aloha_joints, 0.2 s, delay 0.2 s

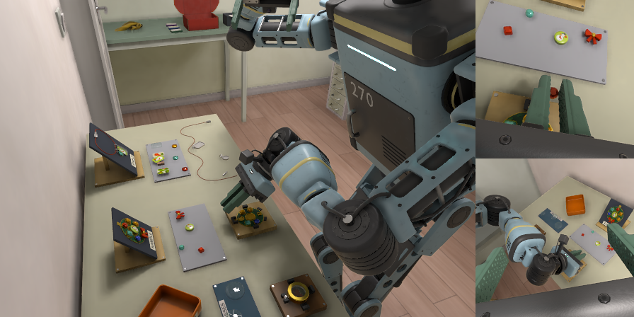R joints 91 48 -22 141 -85 83 31, 350 -124 1253, 43 73 -53, 85 -52 -2, 110. L joints 78 13 -93 109 10 -96 -84, 468 -4 855, 73 2 -69, 4 -100 1, 11. Torso joints 455. Camera 625 614 1429, -24 -79 -56, -96 29 0
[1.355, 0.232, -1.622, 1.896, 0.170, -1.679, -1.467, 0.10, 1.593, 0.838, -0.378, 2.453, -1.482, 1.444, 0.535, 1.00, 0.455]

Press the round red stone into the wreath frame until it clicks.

[1.318, 0.277, -1.661, 1.998, 0.123, -1.737, -1.428, 0.00, 1.594, 0.837, -0.378, 2.453, -1.483, 1.445, 0.535, 1.00, 0.455]
